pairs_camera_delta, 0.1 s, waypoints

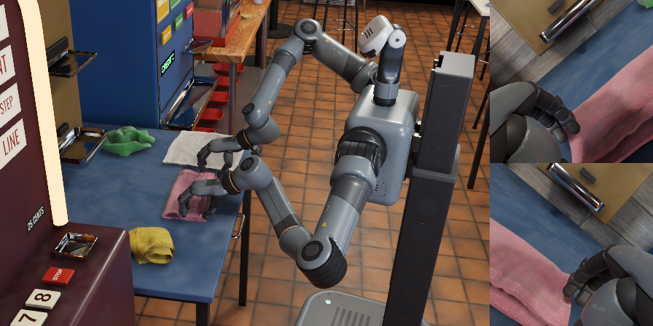R -104 23 1842, -35 80 49, -93 -37 -6, 41, tips 17 18 124, 26 75 124, 6 75 125, -15 76 121. L -135 135 1651, -34 81 48, 93 36 5, 41, tips 17 -18 123, 26 -75 125, 6 -75 125, -15 -75 121. Base. Camera 1705, 3 -88 -48

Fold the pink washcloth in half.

R: position x=+1 y=+0 z=+0 rotation rx=-0.1 ry=+0.4 rz=-0.7 grip=+1 thumb thumb_x=+0 thumb_y=-1 thumb_z=+0 index index_x=+0 index_y=+0 index_z=+0 middle middle_x=+0 middle_y=+0 middle_z=+0 ring ring_x=+0 ring_y=+0 ring_z=+1 | L: position x=+1 y=+2 z=+2 rotation rx=-0.2 ry=+0.3 rz=-0.7 grip=+4 thumb thumb_x=+0 thumb_y=+5 thumb_z=+1 index index_x=+0 index_y=+0 index_z=+0 middle middle_x=+0 middle_y=+0 middle_z=-1 ring ring_x=+0 ring_y=+0 ring_z=+0 | base forward=+0 left=+0 turn_left=+0.0
